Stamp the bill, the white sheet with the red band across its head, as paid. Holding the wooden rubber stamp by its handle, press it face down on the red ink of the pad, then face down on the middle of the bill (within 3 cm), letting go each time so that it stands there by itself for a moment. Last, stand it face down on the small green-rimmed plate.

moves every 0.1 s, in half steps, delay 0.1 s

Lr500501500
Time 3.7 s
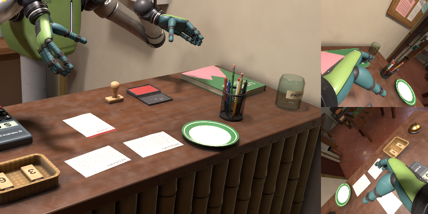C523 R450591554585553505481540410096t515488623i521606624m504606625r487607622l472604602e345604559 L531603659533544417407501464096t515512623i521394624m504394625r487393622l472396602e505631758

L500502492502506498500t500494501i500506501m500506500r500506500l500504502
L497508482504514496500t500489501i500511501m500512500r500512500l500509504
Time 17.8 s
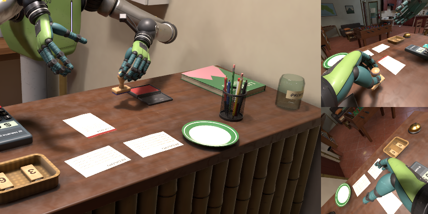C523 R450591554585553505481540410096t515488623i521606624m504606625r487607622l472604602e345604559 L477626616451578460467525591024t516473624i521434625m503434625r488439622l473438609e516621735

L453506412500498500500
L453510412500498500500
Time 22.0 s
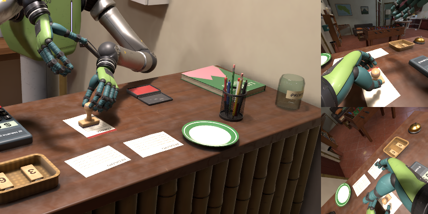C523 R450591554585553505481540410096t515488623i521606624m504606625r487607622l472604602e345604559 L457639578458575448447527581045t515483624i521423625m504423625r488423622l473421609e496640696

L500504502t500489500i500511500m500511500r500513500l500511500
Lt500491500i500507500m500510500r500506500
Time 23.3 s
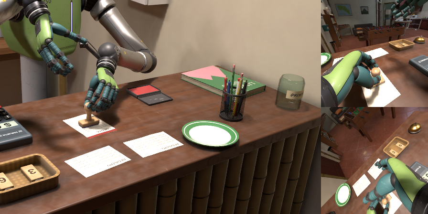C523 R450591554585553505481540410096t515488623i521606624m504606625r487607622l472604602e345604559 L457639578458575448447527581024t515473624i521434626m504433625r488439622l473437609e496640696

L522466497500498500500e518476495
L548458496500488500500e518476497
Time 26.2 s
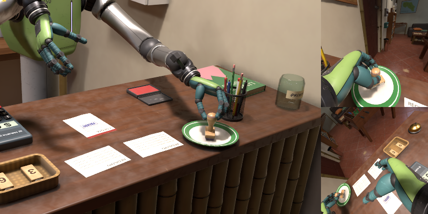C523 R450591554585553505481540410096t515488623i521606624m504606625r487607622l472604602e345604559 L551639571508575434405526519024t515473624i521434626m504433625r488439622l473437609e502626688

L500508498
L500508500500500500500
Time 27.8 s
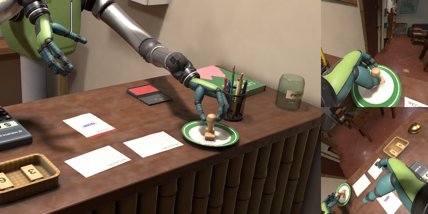C523 R450591554585553505481540410096t515488623i521606624m504606625r487607622l472604602e345604559 L551639571508575434405527519031t515476624i521431626m504430625r487436622l473434609e502626688

L500496500t500513500i500487500m500487500r500486500l499483500
L498488508t500516500i500484500m500484500r500480500l499480499
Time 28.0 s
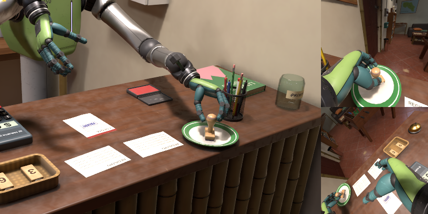C523 R450591554585553505481540410096t515488623i521606624m504606625r487607622l472604602e345604559 L551639571508575434405527519045t515483624i521423626m504423625r487429622l473423610e502626688

L497476516t500513500i500487500m500487500l500488499
L492464530r500488499e519496527
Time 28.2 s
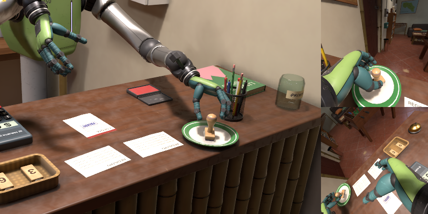C523 R450591554585553505481540410096t515488623i521606624m504606625r487607622l472604602e345604559 L550636572508575434405527519064t515492624i521413626m504413625r487416622l472412609e503626689

L484450541e524496537
L477444549e522498541
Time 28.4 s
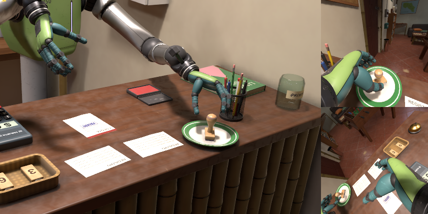C523 R450591554585553505481540410096t515488623i521606624m504606625r487607622l472604602e345604559 L549633575508575434405527519069t515495624i521411626m504411625r487412622l472411609e504626691

L469444554r500499500e520500541
L461448556500500502500e516502541
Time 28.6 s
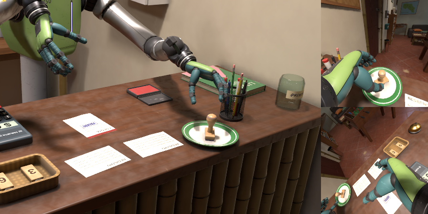C523 R450591554585553505481540410096t515488623i521606624m504606625r487607622l472604602e345604559 L546626581508575434406527519070t515496624i521410626m504411625r487410621l473411609e506626695

L455452556e514502539
L453458553e512502533
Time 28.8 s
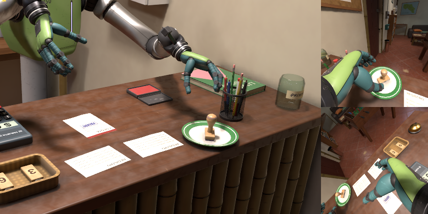C523 R450591554585553505481540410096t515488623i521606624m504606625r487607622l472604602e345604559 L540619588508575434405527518071t515496624i521410626m504410625r487410621l473411609e509626702

L452462549e510502530
L460472540
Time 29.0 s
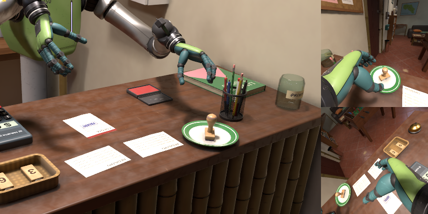C523 R450591554585553505481540410096t515488623i521606624m504606625r487607622l472604602e345604559 L537616593508575434405527518071t515496624i521410626m504410625r487410621l473411609e509626704

L471482528
L485492515
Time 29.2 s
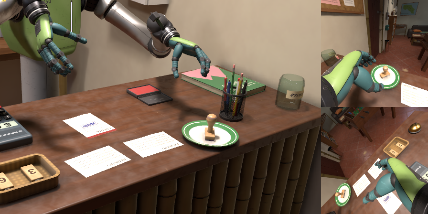C523 R450591554585553505481540410096t515488623i521606624m504606625r487607622l472604602e345604559 L532613597508575434405527519071t515496624i521410626m504410625r487410621l473411609e510627707

hold
hold
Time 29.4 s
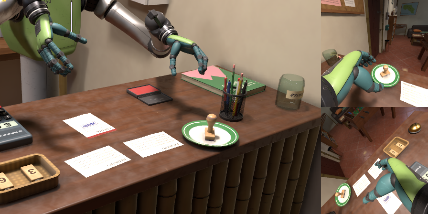C523 R450591554585553505481540410096t515488623i521606624m504606625r487607622l472604602e345604559 L531613598508575434405526519071t515496624i521410626m504410625r487410621l473411609e510627707

hold
hold
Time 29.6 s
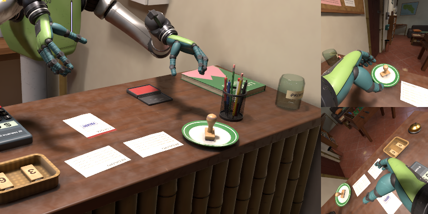C523 R450591554585553505481540410096t515488623i521606624m504606625r487607622l472604602e345604559 L531613598508575434405526519071t515496624i521410626m504410625r487410621l473411609e510627707

hold
hold
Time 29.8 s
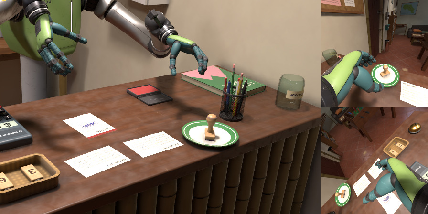C523 R450591554585553505481540410096t515488623i521606624m504606625r487607622l472604602e345604559 L531613598508575434405526519071t515496624i521410626m504410625r487410621l473411609e510627707

hold
hold
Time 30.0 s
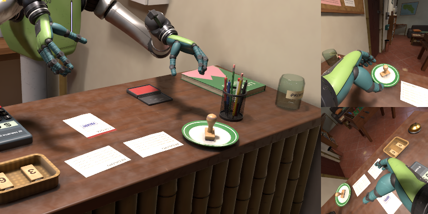C523 R450591554585553505481540410096t515488623i521606624m504606625r487607622l472604602e345604559 L531613598508575434405526519071t515496624i521410626m504410625r487410621l473411609e510627707

hold
hold
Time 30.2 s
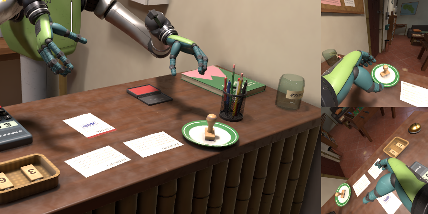C523 R450591554585553505481540410096t515488623i521606624m504606625r487607622l472604602e345604559 L531613598508575434405526519071t515496624i521410626m504410625r487410621l473411609e510627707

done
